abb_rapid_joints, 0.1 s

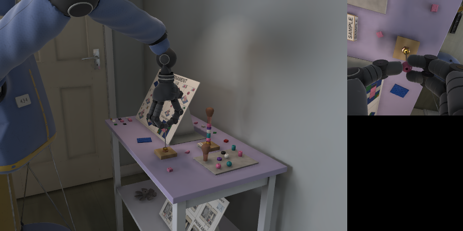R joints 123 20 -113 108 -71 26 -48, 699 -10 120, -1 0 -100, -73 -69 1, 6, tips 0 -15 158, 15 13 160, -15 13 160. Torso joints 455. Base. Camera 821 -1088 508, -8 95 -30, 100 9 0
MoveAbsJ [123.2,20.2,-112.9,108.0,-70.6,26.3,-47.6], vmax, fine, tool0;
g_MoveTo 5.7;
Set_thumb [0.0,-15.4,158.5];
Set_index [15.2,12.9,159.8];
Set_middle [-15.2,12.9,160.0];
Set_torso [455.3];
Set_base [0.0,0.0,0.0];

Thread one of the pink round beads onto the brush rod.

MoveAbsJ [122.8,20.2,-113.1,108.1,-70.4,25.8,-47.4], vmax, fine, tool0;
g_MoveTo 0.0;
Set_thumb [0.0,-12.0,157.2];
Set_index [15.2,9.2,157.9];
Set_middle [-15.2,9.3,158.2];
